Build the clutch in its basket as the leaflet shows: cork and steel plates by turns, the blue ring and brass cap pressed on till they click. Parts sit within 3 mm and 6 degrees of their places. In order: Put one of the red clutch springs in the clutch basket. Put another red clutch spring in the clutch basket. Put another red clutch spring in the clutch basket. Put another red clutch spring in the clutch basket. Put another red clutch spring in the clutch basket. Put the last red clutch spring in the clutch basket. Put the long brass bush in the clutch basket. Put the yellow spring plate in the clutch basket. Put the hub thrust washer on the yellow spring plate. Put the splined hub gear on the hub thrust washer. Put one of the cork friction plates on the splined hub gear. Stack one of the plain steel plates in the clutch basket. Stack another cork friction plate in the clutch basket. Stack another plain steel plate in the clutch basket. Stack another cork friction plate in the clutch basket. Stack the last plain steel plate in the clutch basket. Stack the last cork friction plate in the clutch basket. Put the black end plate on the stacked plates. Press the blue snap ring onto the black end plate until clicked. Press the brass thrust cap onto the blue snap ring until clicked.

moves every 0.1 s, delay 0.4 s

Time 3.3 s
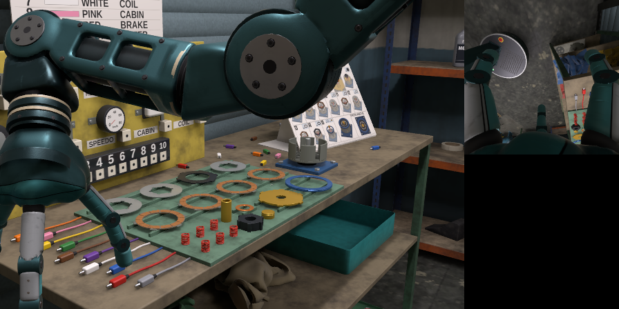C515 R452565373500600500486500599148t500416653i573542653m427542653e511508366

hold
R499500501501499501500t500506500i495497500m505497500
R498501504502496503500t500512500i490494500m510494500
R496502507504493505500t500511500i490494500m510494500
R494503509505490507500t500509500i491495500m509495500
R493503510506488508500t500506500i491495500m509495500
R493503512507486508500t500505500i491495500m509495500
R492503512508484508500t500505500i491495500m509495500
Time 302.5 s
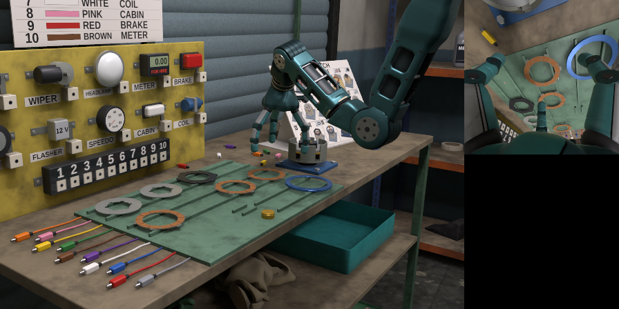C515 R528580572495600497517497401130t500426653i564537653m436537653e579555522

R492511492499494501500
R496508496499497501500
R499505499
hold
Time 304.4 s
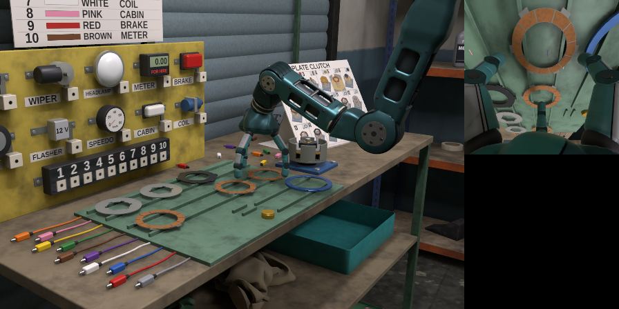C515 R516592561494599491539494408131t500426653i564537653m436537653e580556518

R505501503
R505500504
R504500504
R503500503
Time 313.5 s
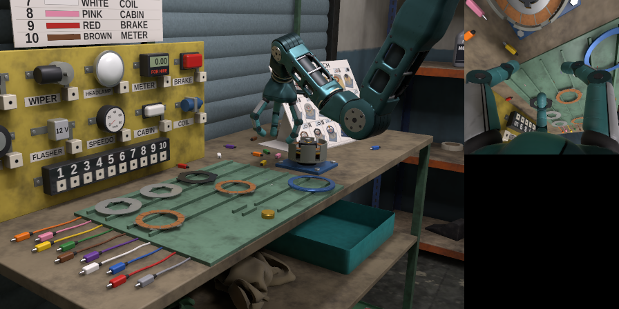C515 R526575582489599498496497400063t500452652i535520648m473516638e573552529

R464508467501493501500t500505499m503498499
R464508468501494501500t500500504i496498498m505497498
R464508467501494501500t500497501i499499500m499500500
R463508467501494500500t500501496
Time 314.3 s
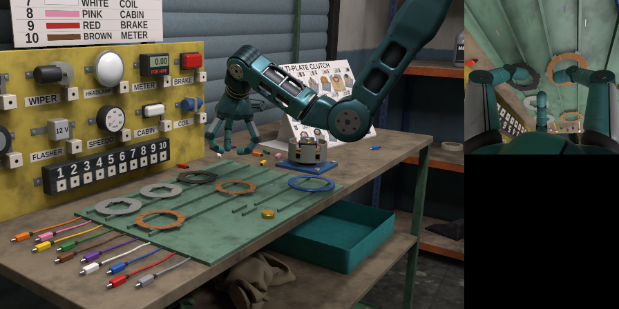C515 R495581555489599500515502401043t500468639i525514636m476514636e562549518

R464508467501495501500t500502499i502501501m498501501
R464508467501495501500
R467507471501496501500
R473507475501496501500
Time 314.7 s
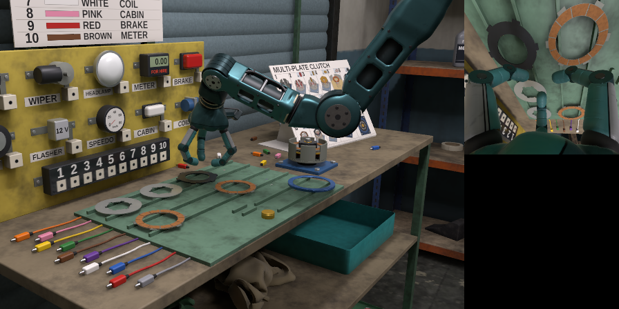C515 R480585542489599502522504403041t500469637i524514636m476514636e553545513

R481506482
R488505489
R494504496500499501500
R498504499
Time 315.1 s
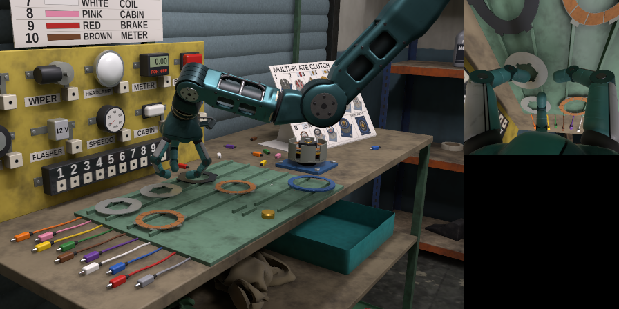C515 R466588530488599502528506404041t500471637i525514637m475514637e544538508

hold
hold
hold
hold
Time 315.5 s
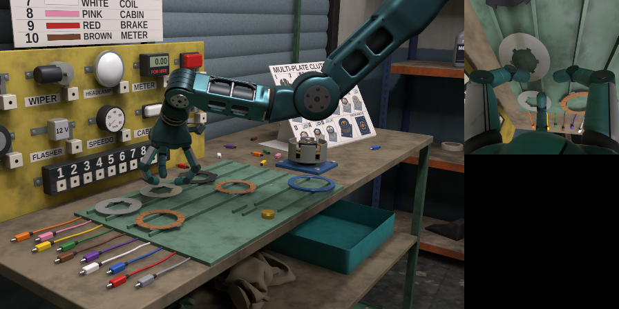C515 R463590527487599503530506405042t500471637i525515637m475514637e542536507

hold
R501501500499497499500
R501502501498494499500
R501504502498492499500
R501505502498492499500
R501506502497491499500
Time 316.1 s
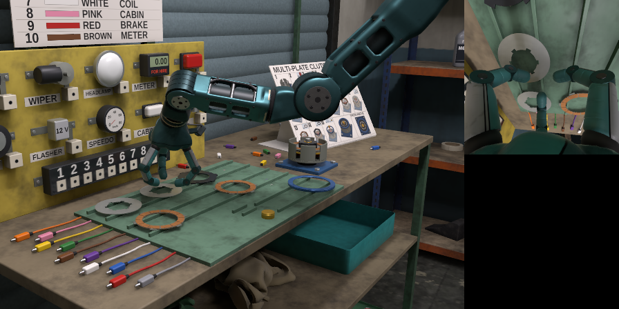C515 R463590527487599502532506405042t500471637i525515637m475514637e542537507

R501507501497492500500
R501508500498495500500
R501509500
R500510500
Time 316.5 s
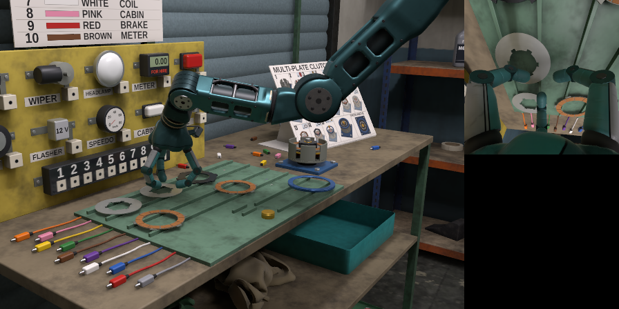C515 R463592527489599497543502410042t500471637i525515637m475514637e543538509

R500511500
R500509500
R500506500
hold
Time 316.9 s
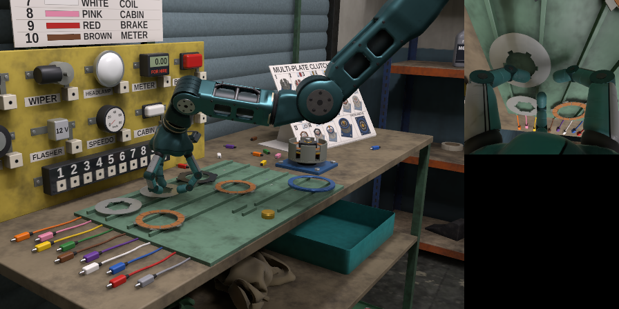C515 R464596527489599495547500412042t500471637i525515637m475514637e544538510

hold
hold
Rt500506500i495497500m505497500
Rt500512500i490494500m510494500
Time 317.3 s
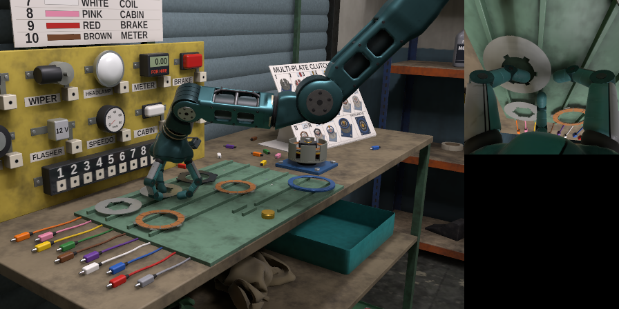C515 R464599527489599495546500411042t500471637i525515637m475514637e544538510

Rt500512500i489494500m511494500
Rt500510500i490494500m509495500
Rt500498498i498499497m501499498
Rt500500496i495497494m504498494
hold
Rt500505499i494496498m505497497
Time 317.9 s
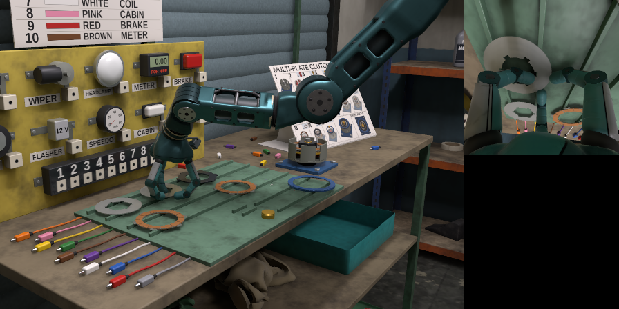C515 R464598527489599495546501411027t500479638i519511639m482511638e544538510

Ri495497499
hold
hold
R500499500
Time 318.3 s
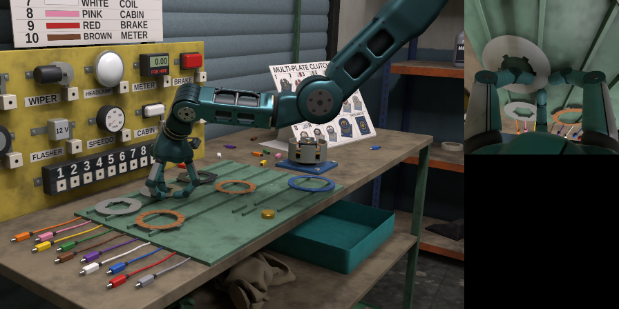C515 R464599527489599495546501411025t500477635i517510635m483510636e544538510

R500497500
R500494500t500504498i496497498m505496496
R501492501
R505491505500502500500
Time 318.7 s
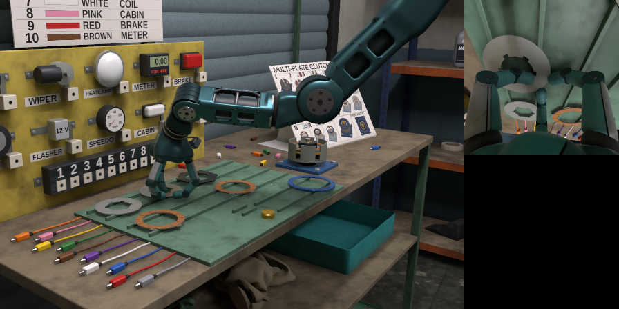C515 R464599527489599495547501411025t500478637i517510636m483510637e544538510

R511490510500504500500i498497499m503496498
R520489516500506500500i498497499m503496498
R528488522500508500500t500504497i498497498m503496497
R535488528500511500500
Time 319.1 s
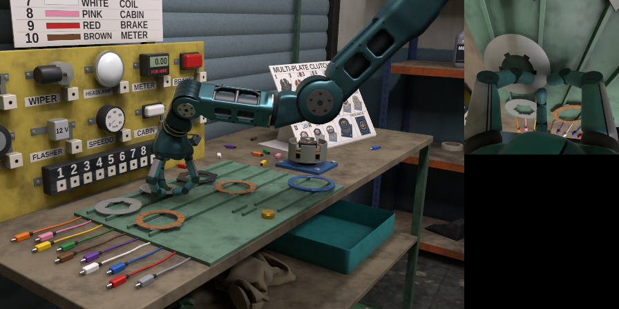C515 R464596528489599495546500411022t500478637i516509636m484509636e545539510

R539489531500512500500
R541489532500513499500
R541489532500513499500
R541488532500514499500
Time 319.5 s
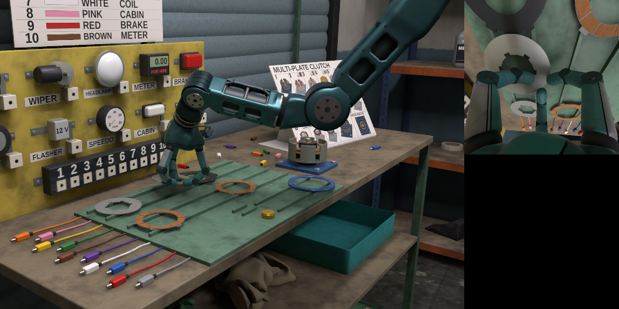C515 R473591535489599496537501407022t500478637i516509636m484509636e552545513

R541489532500514499500
R540489533500514499500
R541489533501515500500
R541489533501515500500
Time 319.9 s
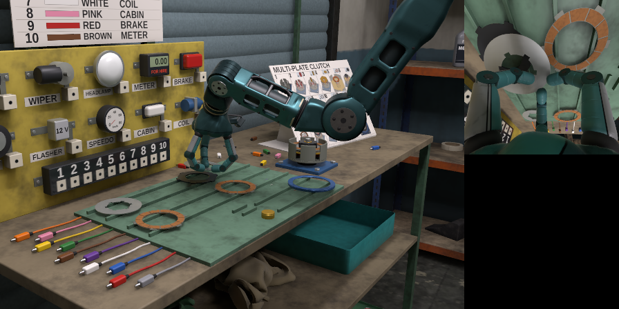C515 R490587548488599498519500402022t500478637i516509636m484509636e562550516

R541489532500515499500
R540490532500515499500
R541491532500515499500
R541492533500515499500
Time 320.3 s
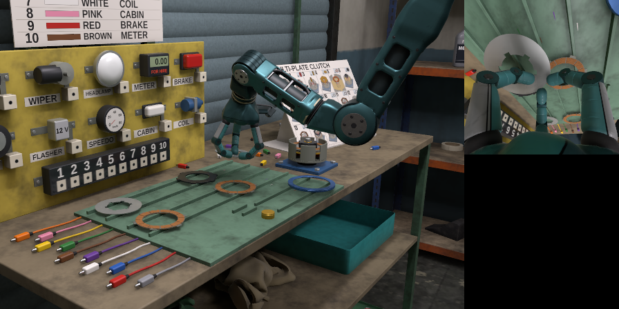C515 R507582562487599501498501400022t500478637i516509636m484509636e570553520

R541492533500516499500
R541494532501516499500
R540496532501515500500
R536500529500514500500
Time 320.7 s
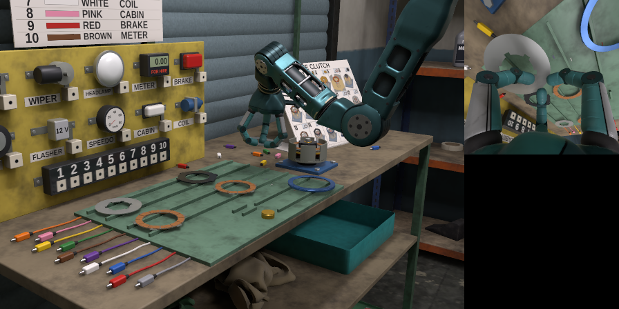C515 R524578575488599503477500403022t500478637i516509636m484509636e575553524

R531502525500512499500
R522504517501509499500
R514505510501505499500
R506505504
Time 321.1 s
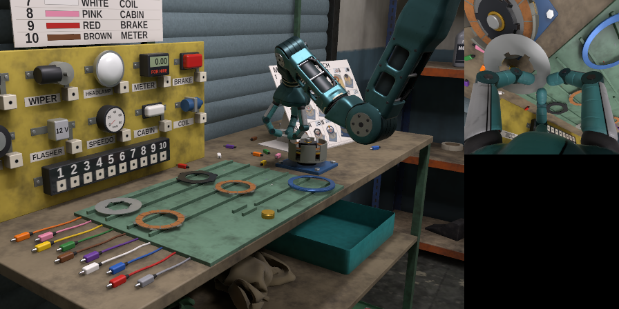C515 R541576588489599505456500410022t500478637i516509636m484509636e579553529

R502504502500501500500
R500502500
hold
hold
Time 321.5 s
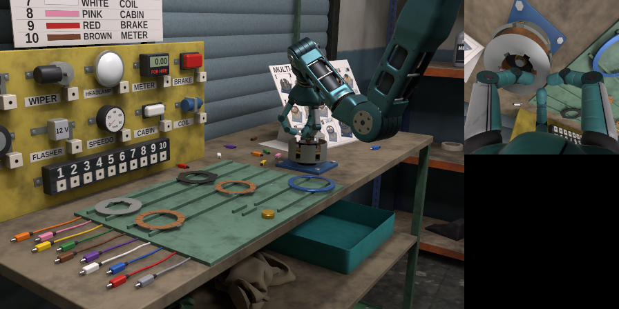C515 R549578595490599506447500415022t500478637i516509636m484509636e581553531

hold
hold
R499501500500500496500
R499502500499499493500
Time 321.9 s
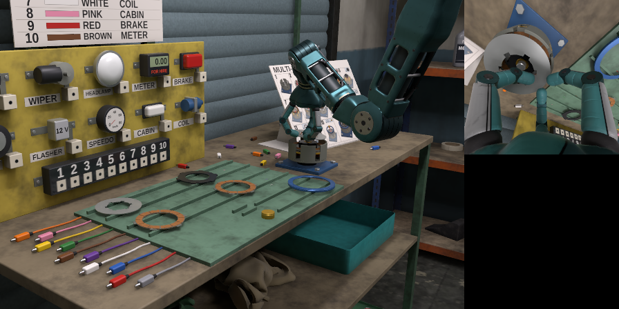C515 R550579595490599506446500416022t500478637i516509636m484509636e581553530

R498502499498499492500
R498503499498499492500
R499504500499500495500
R500505500
R501506500
R500506499
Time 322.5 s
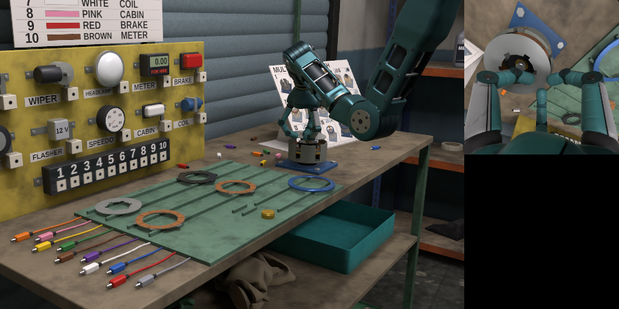C515 R549580595499600504447503415022t500478637i516509636m484509636e578552532

R500505499
hold
R500501500
hold
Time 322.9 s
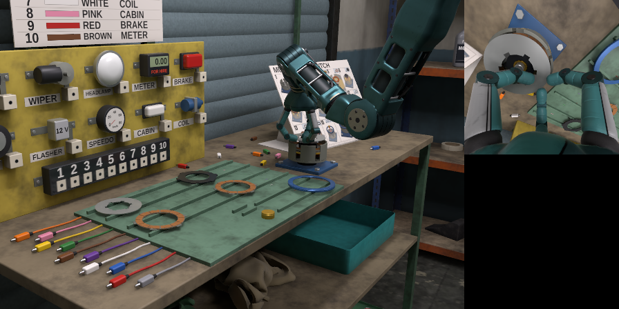C515 R549582595502600504447504415022t500478637i516509636m484509636e578552532

hold
hold
Rt500502498m503498498
Rt500497500i503502500m497502500
Rt500492500i509505500m491505500
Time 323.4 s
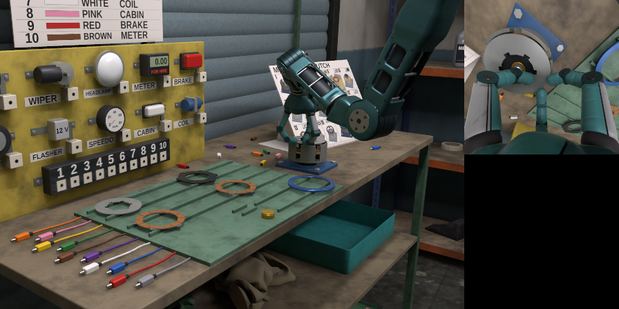C515 R549583594502600504447504415022t500478636i516509636m484509636e578552531

Rt500490502i511507501m489506501
Rt500491502i509505501
Rt500492502
hold
R501501501499500500500t500494501
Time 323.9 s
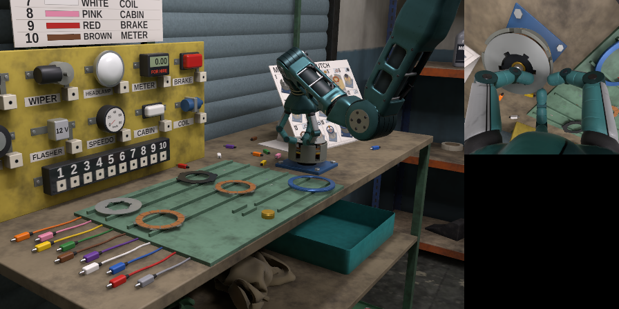C515 R549583594502600504447504415032t500474636i520512636m479512636e578552531

hold
hold
R501499501
R501496501t500497502
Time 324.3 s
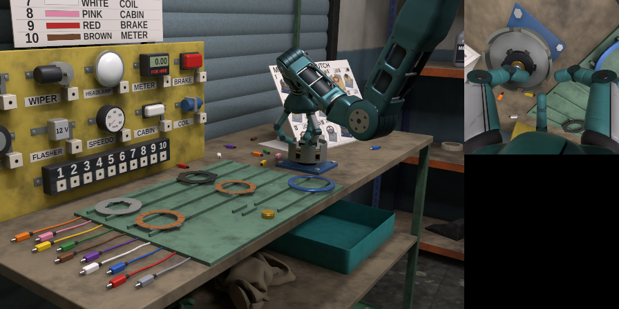C515 R549583594502600504447505415045t500469636i527516637m473515637e578552531

R500494501t500499502
R500495501t500502501
R500496500t500503499
Rt500503499
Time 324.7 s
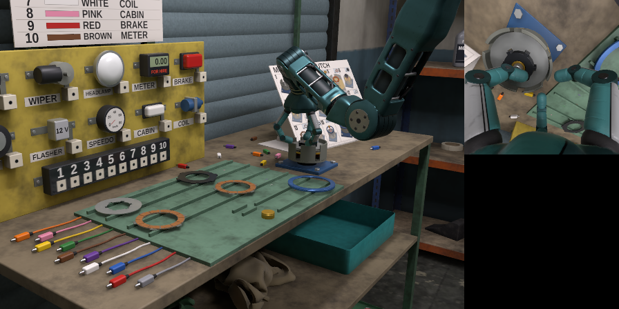C515 R549582594502600504447504415048t500466636i527516637m473515637e578552532

hold
hold
R495491495500498500500t500498502i503502503m497502503
R489484488500495501500t500494507i508504510m492505510
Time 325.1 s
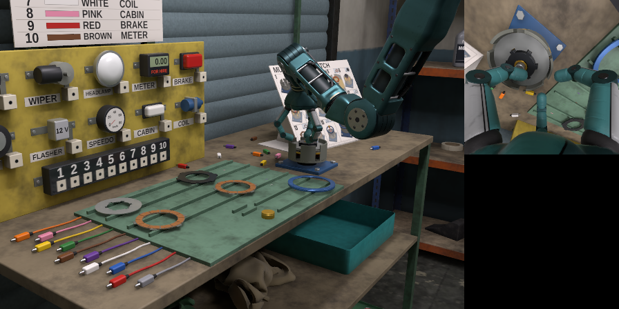C515 R549580595502600503447504415047t500467637i527516637m473515637e577552532

R482483480500491501500t500488514i509505513m491505513
R477487473499488501500t500485513i511507511m486508512
R471493467499485502500t500484507i515509506m485509506
R467499463499483502500t500484502i517510503m484509503
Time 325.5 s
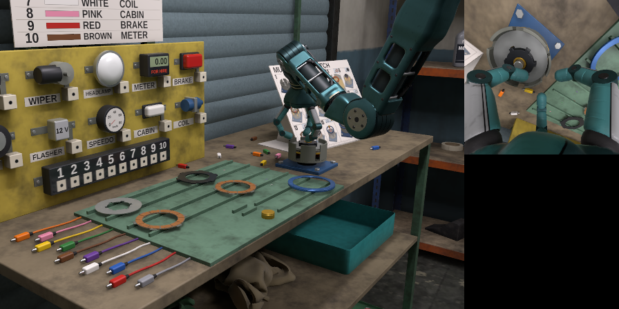C515 R547577592502600504450504414053t500466640i531518641m470517641e576552532

R465504461498482502500t500482500i517510501m484509501
R465506461498482503500t500480500i516509500m484509500
R465508461498482503500
R465511460498482502500
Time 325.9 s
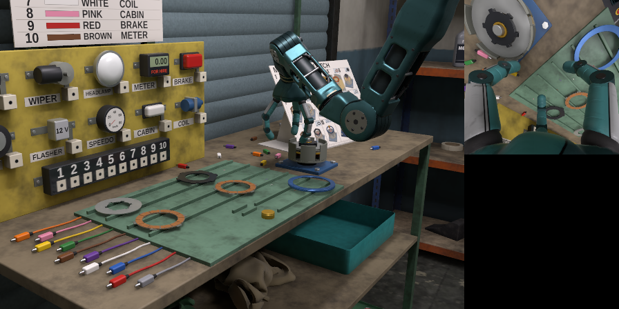C515 R536574579499600503468502405093t500446653i548528652m452528652e574553526

R465512461498482502500
R466513461497482503500
R465513461497482503500
R466513462497483502500
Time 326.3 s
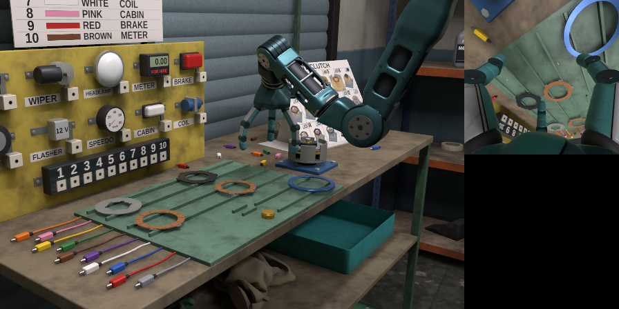C515 R521577563496600500494500400129t500427653i563536653m437536653e572554520

R468512465498485502500
R473512470498487502500
R481511479498490501500
R488509487499494501500
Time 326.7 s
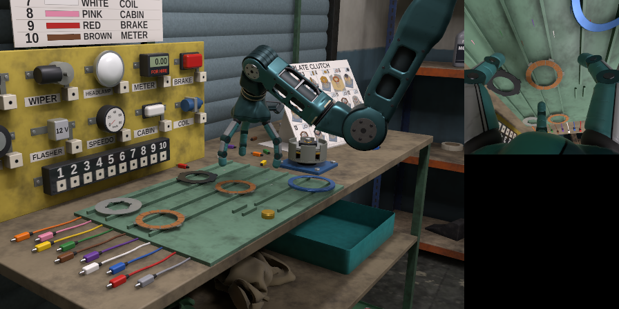C515 R507582547494600495519496402130t500426653i563537652m436537653e570553515

R495506494
R499504498
hold
R500501501
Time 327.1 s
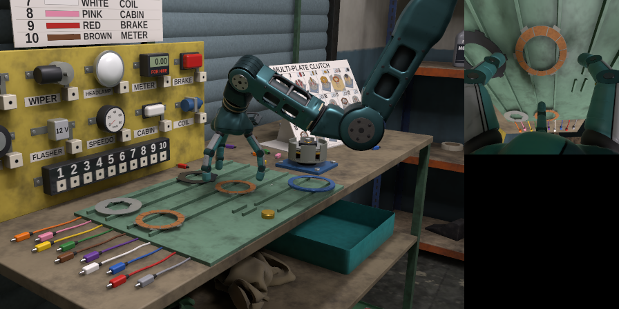C515 R498587537494600492533495406130t500426653i563537652m436537653e568553512

hold
hold
R500500500
hold
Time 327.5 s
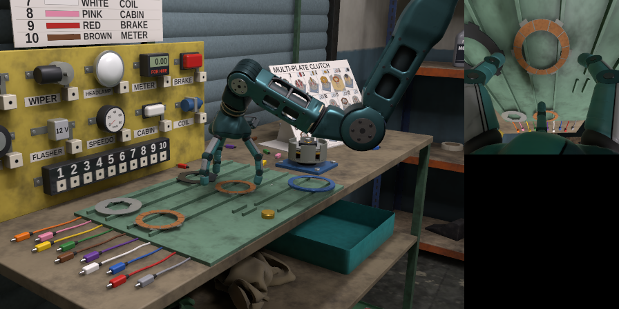C515 R497588537493599492534495406130t500426653i563537652m436537653e568553512

hold
R502501502
R505503505
R506504507500499500500
R506505507
R504506505
R502508502
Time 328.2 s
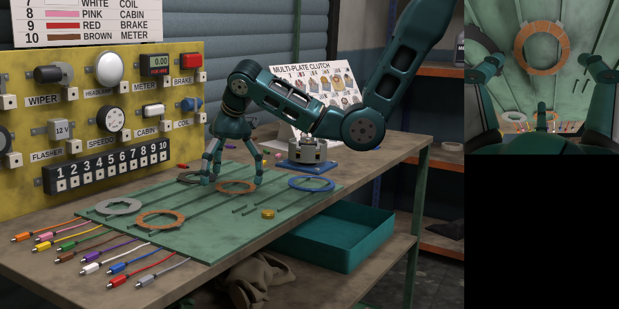C515 R498589538493599492534495406130t500426653i563537652m436537653e569553512

R500510500
R500511499
R499508499
R499505499
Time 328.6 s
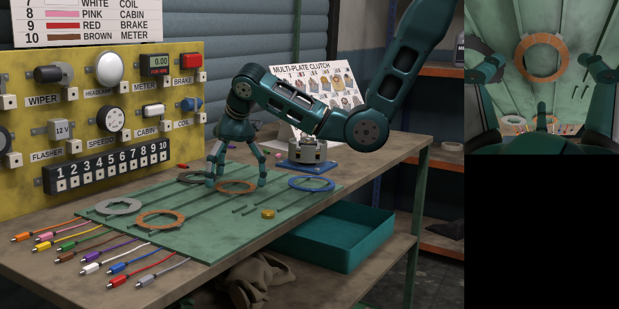C515 R500591540493599492535495406130t500426653i563537652m436537653e571554513

R497502497
R496501495
R495500495
R496500496
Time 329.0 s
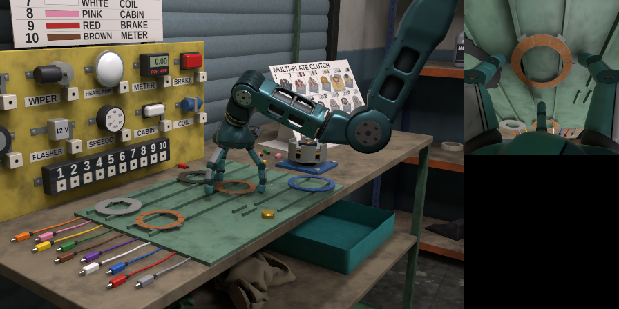C515 R500595540493599492534495406130t500426653i563537652m436537653e571554512

R497500497
R499501498
hold
R500500499
